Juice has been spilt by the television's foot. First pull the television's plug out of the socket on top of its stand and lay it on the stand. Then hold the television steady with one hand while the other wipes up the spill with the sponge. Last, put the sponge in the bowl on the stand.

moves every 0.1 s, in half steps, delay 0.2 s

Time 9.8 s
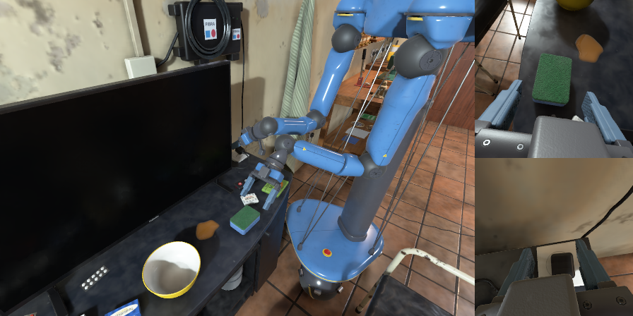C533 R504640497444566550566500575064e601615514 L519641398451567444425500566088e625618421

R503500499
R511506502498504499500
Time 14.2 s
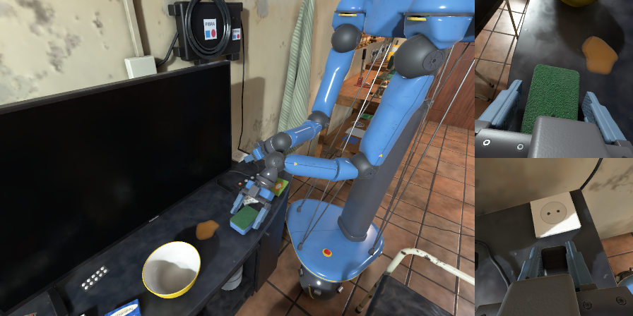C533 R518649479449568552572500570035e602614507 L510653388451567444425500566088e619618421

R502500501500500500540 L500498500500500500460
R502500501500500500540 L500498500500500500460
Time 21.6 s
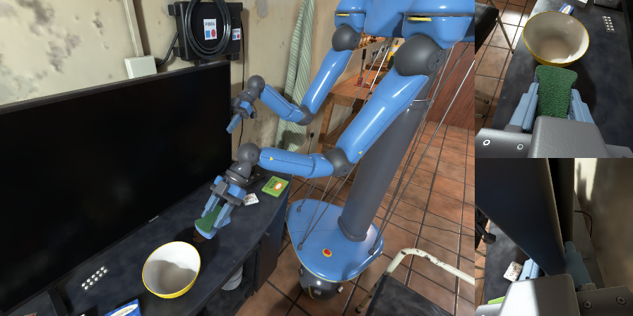C533 R492600455446558439425500566033e586610515 L485634369451567444425500566043e591610415

L460500452500506500500
L448500437501508498500
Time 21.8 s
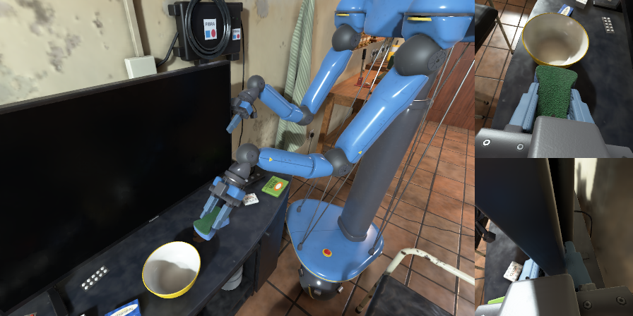C533 R492600455446558439425500566033e586610515 L482633366450567445426500567043e588609413

L442498428503510499500
L442498425503510499500
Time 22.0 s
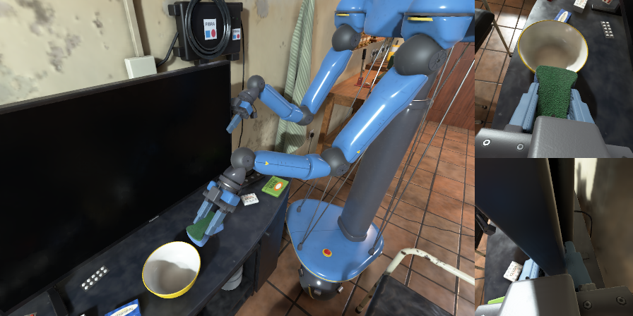C533 R492600455446558439425500566033e586610515 L475633357449568447429500570043e583606409

L442498428501510498500
L446496433501510498500
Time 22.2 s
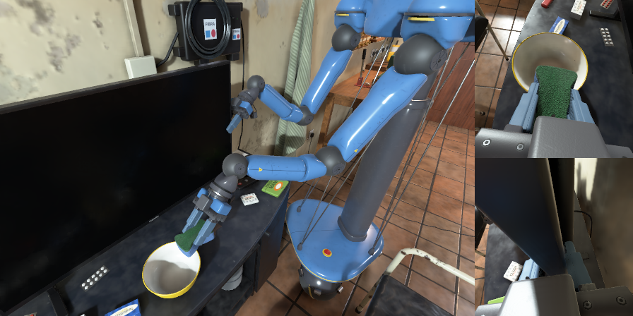C533 R492600455446558439425500566033e586610515 L468634349447568450431500573043e577601404

L458496448501508498500
L473498465
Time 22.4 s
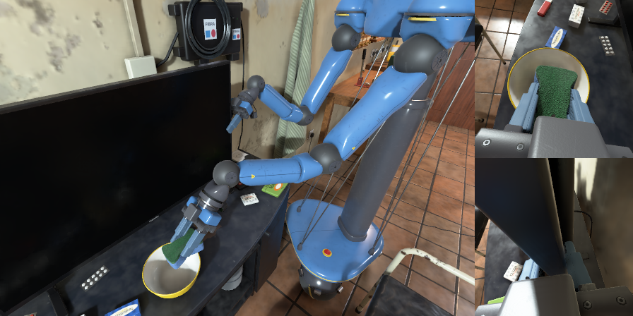C533 R492600455446558439425500566033e586610515 L464633343446569452433500575043e570595399

L487498484
L498498496
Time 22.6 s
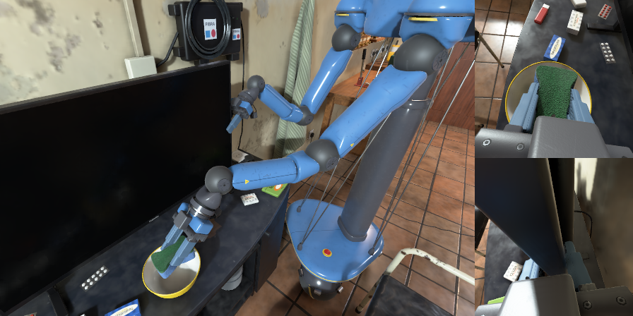C533 R492600455446558439425500566033e586610515 L460633339446569453435500576043e567590396

hold
hold
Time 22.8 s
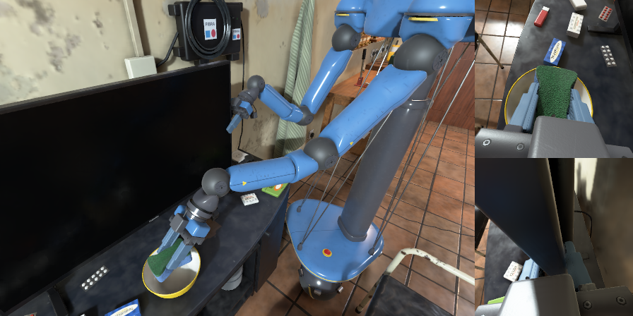C533 R492600455446558439425500566033e586610515 L460633338445569453435500576043e566589396

hold
L499520502
